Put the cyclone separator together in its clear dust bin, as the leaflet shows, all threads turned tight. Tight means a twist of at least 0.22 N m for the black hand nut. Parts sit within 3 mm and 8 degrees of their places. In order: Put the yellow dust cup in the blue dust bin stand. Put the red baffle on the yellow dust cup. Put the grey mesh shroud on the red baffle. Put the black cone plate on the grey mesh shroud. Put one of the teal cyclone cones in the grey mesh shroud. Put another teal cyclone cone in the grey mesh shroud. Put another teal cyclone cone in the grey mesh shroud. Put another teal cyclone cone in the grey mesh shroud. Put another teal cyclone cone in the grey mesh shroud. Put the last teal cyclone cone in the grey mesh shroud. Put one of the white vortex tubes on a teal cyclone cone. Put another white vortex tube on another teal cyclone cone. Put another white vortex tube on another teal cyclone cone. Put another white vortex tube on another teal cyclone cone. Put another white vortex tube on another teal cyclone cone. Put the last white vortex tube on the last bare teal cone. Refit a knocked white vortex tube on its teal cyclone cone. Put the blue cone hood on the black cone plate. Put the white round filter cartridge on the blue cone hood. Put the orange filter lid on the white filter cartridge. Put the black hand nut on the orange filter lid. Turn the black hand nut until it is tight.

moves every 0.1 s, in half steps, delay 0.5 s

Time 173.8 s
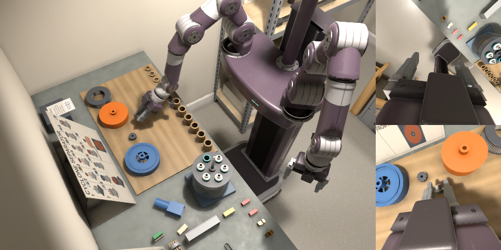C555 R448810478436573475464500593027e505702499 L596749369500600500410500544094e601639414

hold
hold
R502508501
R502516501
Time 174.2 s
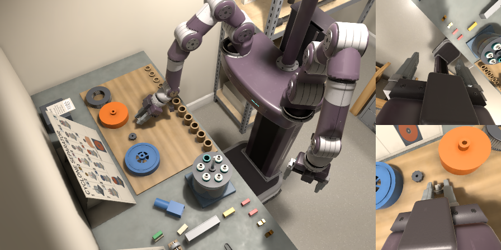C555 R447816478432569475465499594027e504709499 L596749369500600500410500544094e601639414

R502520501498498501500
R502518501
R502514501
R502510501500500500515
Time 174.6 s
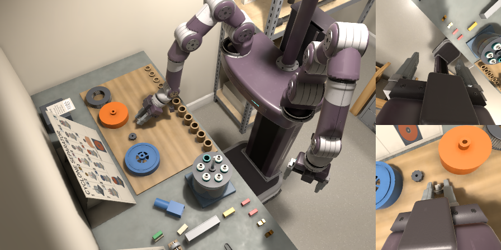C555 R447817478432569475465499594027e504709499 L596749369500600500410500544094e600639414

hold
hold
hold
R501498502
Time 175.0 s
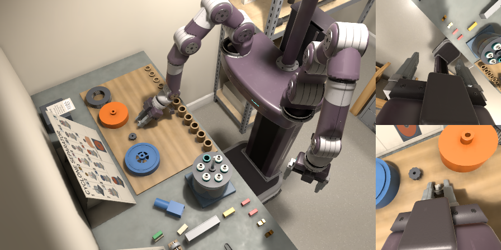C555 R447821478432569474464500593027e503714499 L596749369500600500410500544094e601639414

R501484502
R499470502501500498500
R498468499504500493500
R496474499505500487500
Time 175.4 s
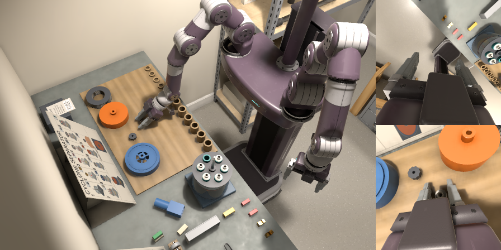C555 R447822478432569474464500593042e503715499 L596749369500600500410500544094e601639414

R496482499508500477500
R496490499510500470500
R496492499511500466500
R496494499513500466500
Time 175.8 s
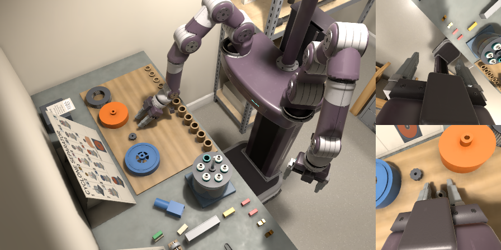C555 R447818478433570474464500593042e503712499 L596749369500600500410500544094e600639414

R498492499513500466500
R499492498513500466500e464480487 Le502500501
R498490499513500466500e449476481 Le500502500
R498492499513500466500e457486483
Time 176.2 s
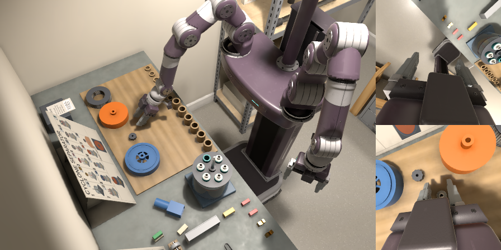C555 R446815477446582479464500593042e502704499 L596749369500600500410500544094e601639414

R498490499513500464500e468502488
R498490499513500466500
R500488500513500466500
R500488500511500466500
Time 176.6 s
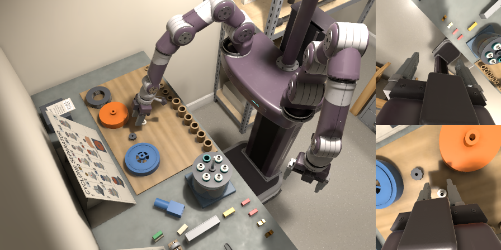C555 R445814477468594488464500593042e497699496 L596749369500600500410500544094e601639414

R498490499510500470500
R498492499509500473500
R500494500506500483500
R502496501504500493500
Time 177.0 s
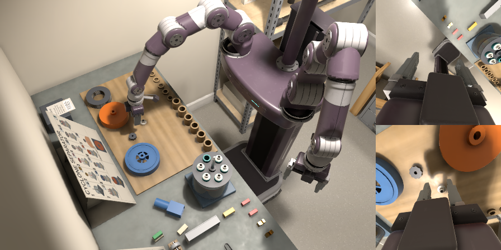C555 R445812477492600498464500593042e489699493 L596749369500600500410500544094e601639414

hold
hold
hold
hold
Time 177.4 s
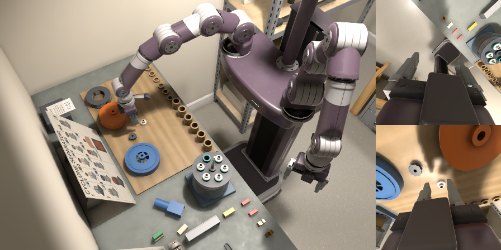C555 R444810476515599505464500593042e484707491 L596749369500600500410500544094e601639414

R513506507496500507488
R525514515494500515500
R538522520493500519500
R540528521493498521500
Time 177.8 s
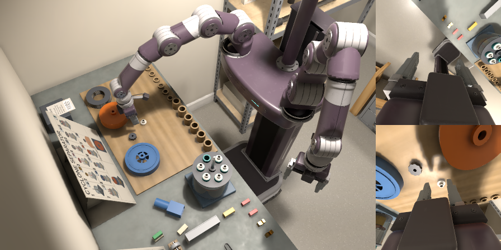C555 R444810476515599506464500593042e484707491 L596749369500600500410500544094e601639414

R529534514494498515500
R514534508
R505528503
R501518502
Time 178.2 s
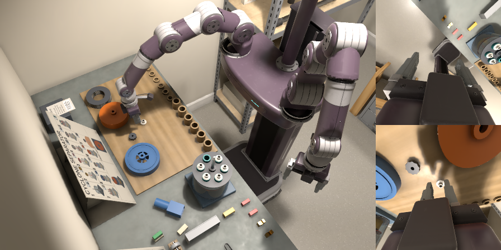C555 R447813478508600503464500593030e486704492 L596749369500600500410500544094e601639414

R502508501
hold
hold
R499498502500500500470
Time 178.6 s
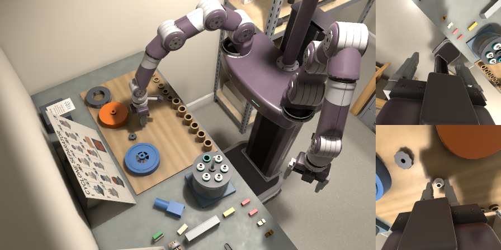C555 R453820480500600500463500593030e488703494 L596749369500600500410500544094e601639414

hold
hold
R502498501
R502496501
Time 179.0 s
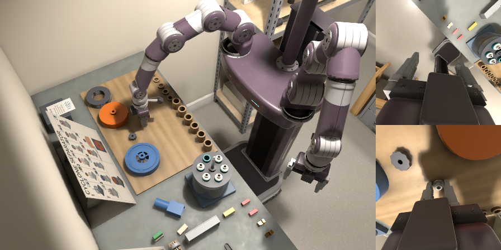C555 R453822480500600500463500593030e488705493 L596749369500600500410500544094e601639414

R502478501500502500500
R507456496
R526436480500496500500
R547426463500488500500
R565432449501480498500
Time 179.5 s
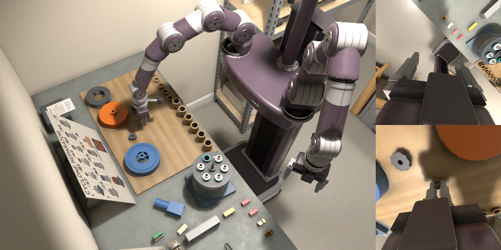C555 R453822480500600500463500593013e488705493 L596749369500600500410500544094e601639414

R575442441501476498500
R576450437501474498500
R576452439499472498500
R578450438499470498500
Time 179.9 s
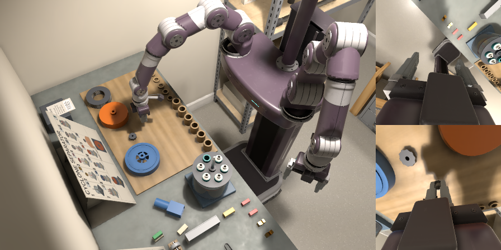C555 R454814478499600500463500593013e490697493 L596749369500600500410500544094e601639414

R578450438499470498500
R580450438501470498500
R578452440501470498500
R578452438501468498500
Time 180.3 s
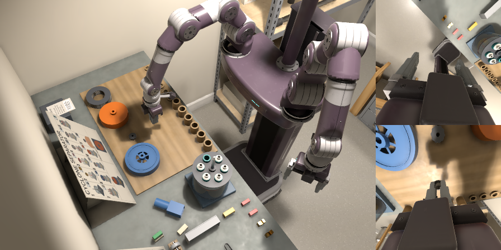C555 R469801467499600501449499586013e501684486 L596749369500600500410500544094e601639414

R578450438499468496500
R576450437499470498500
R574454437499470498500
R568464439501472498500
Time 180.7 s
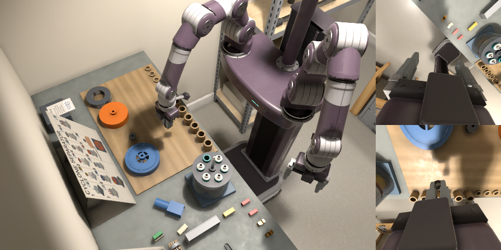C555 R485790453499600500432499573013e513674479 L596749369500600500410500544094e601639414

R557474438501474498500
R549486440499478498500
R542494443499482498500
R536500439498484499500
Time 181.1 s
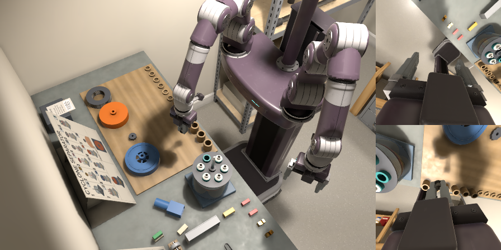C555 R501780440499600500417499556013e525667475 L596749369500600500410500544094e600639414

R532506440498486499500
R528510449498488499500
R523516460498490499500
R514522479
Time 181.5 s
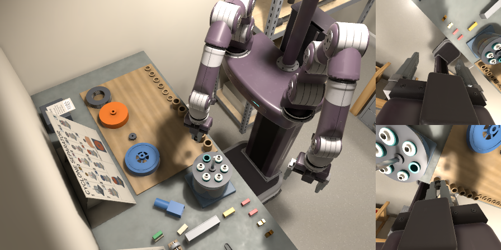C555 R513775427500600501408499540013e533666470 L596749369500600500410500544094e601639414

R505522495
R499512502
R499504504
hold
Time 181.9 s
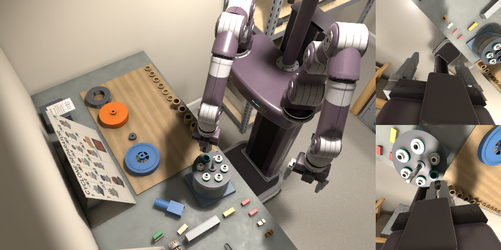C555 R520776414500600501405500530013e536671463 L596749369500600500410500544094e601639414

hold
hold
hold
hold
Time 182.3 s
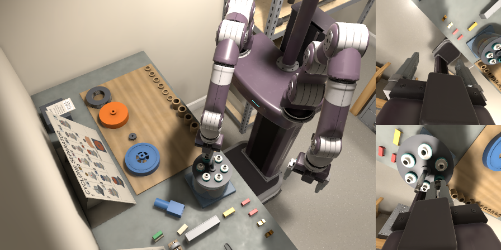C555 R522780411500600500404500528013e537674460 L596749369500600500410500544094e601639414

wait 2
R501510504
R502520507500502500500
R502524507
R501520504500500500500
R499512502
hold
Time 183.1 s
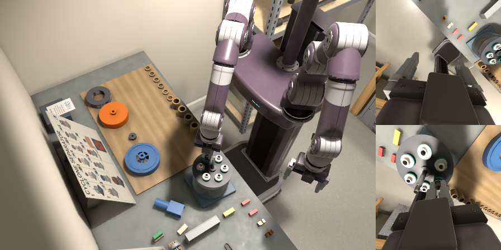C555 R522780411500600500404500528013e537674460 L596749369500600500410500544094e601639414

hold
R501498502500500500510
hold
hold
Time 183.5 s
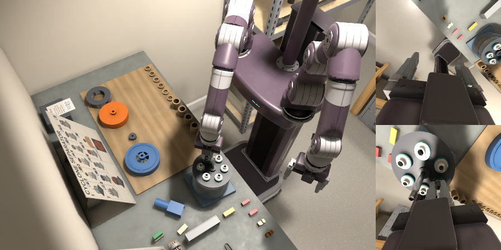C555 R522785412500600500404500528013e536677459 L596749369500600500410500544094e601639414

hold
R501496504
R501480504
R497462503500498500500
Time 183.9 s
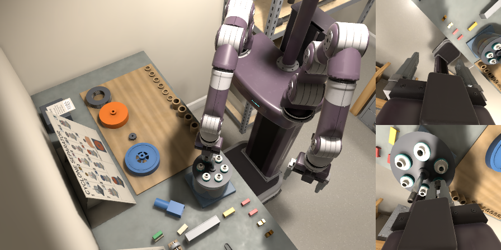C555 R522785412500600500404500528015e536678458 L596749369500600500410500544094e601639414

R481456508500500500500
R463464513498506499521
R439490521496516501500
R417518526495522503500
R408538530495526505500
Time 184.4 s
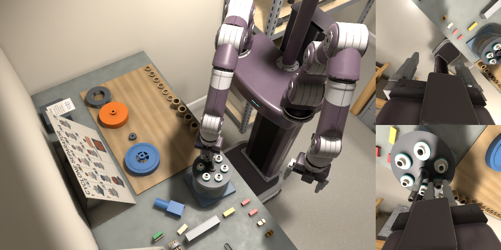C555 R522784412500600500404500528023e536676459 L596749369500600500410500544094e601639414

R406542529493526504500
R409542530493524504500
R409542530495524505500
R408542530494524507500
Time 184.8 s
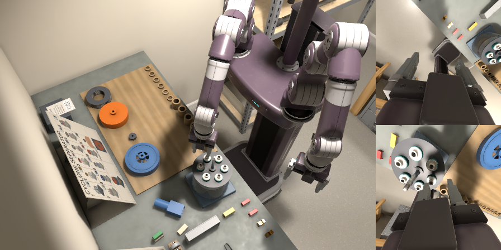C555 R512778415500600498406500535044e530673463 L596749369500600500410500544094e601639414

R408542530494524507500
R406544529494524507500
R408542530494522507500
R409540530494520507500
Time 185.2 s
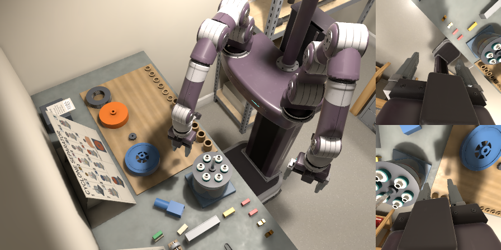C555 R495786419498600495413501550044e522678464 L596749369500600500410500544094e601639414

R419536526494518507500
R441528522494514507500
R463516513497508505500
R483506508499504504500
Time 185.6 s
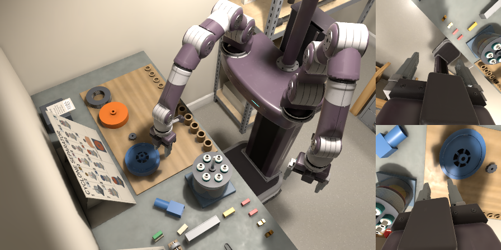C555 R475795425493599492423500564044e510687467 L596749369500600500410500544094e601639414

R495502505
R499500502
hold
hold
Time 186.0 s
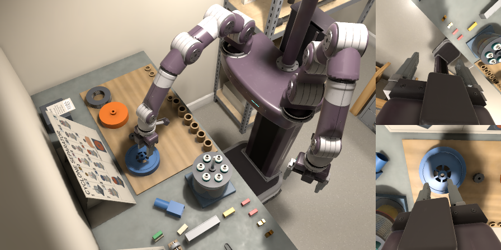C555 R458803430489599489432500573044e502697470 L596749369500600500410500544094e601639414

R498516499
R496534499
R494544498
R494544498
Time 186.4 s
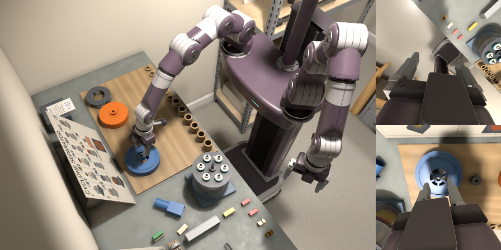C555 R456804431487599489433500575044e501698470 L596749369500600500410500544094e601639414

R496534499
R498520499
R499508502
R501502502
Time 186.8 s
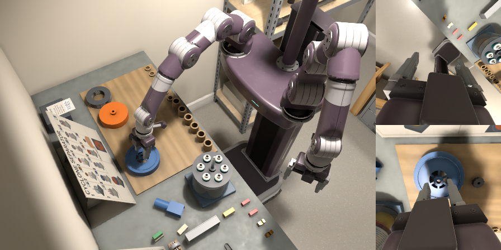C555 R455809430487599489433500574044e500702470 L596749369500600500410500544094e601639414

R501502502500500500460
R501502502500500500460
R501502502500500500472
hold
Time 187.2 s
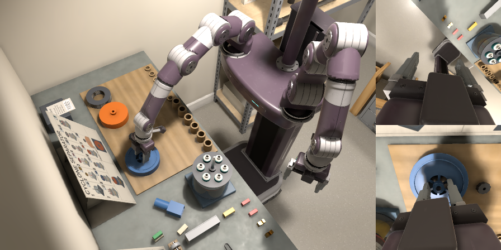C555 R454816429487599489433500575044e499709469 L596749369500600500410500544094e601639414

R503490503
R506470502
R519442492498498499500
R540420481500494500500
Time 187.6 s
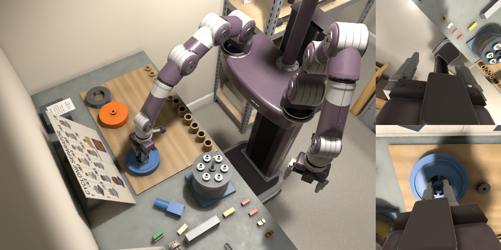C555 R454816429487599489433499574026e499709469 L596749369500600500410500544094e601639414

R558408474500488500500
R566408468501484498500
R568410468501484498500
R568412468501482498500
R570412469501482498500
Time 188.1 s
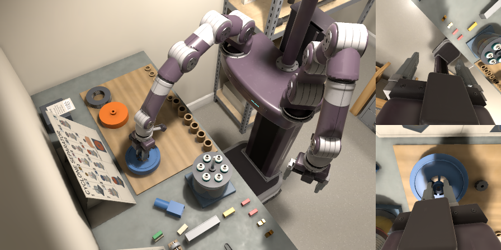C555 R456810429487598488433500574026e500703469 L596749369500600500410500544094e601639414

R570412469501482498500
R571410467501482498500
R571412467501482498500
R568414468501482498500
